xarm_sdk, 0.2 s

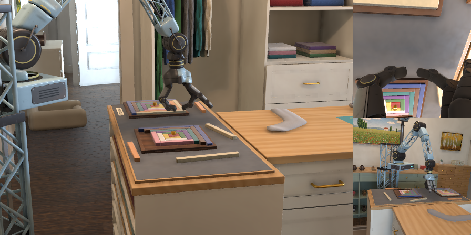R 641 -242 73, 5 -4 -100, 75 -66 6, 21, tips 0 -24 158, 30 124 157, 0 21 160, -30 124 157. Base. Camera -916 -1480 575, 75 60 -26, 63 -78 0
arm.set_servo_cartesian([641.3, -242.1, 73.0, 176.4, 0.1, 48.9])
arm.set_gripper_position(116)
arm.move_thumb(0.0, -23.5, 158.1)
arm.move_index(30.3, 124.0, 157.4)
arm.move_middle(0.0, 20.7, 159.6)
arm.move_ring(-30.3, 124.4, 157.0)
base.move(0.0, 0.0, 0.0)

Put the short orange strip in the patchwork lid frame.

arm.set_servo_cartesian([702.8, -222.0, 72.4, 177.2, -0.1, 49.0])
arm.set_gripper_position(115)
arm.move_thumb(0.0, -23.0, 157.9)
arm.move_index(30.3, 123.7, 157.6)
arm.move_middle(0.0, 20.8, 159.6)
arm.move_ring(-30.3, 124.5, 156.9)
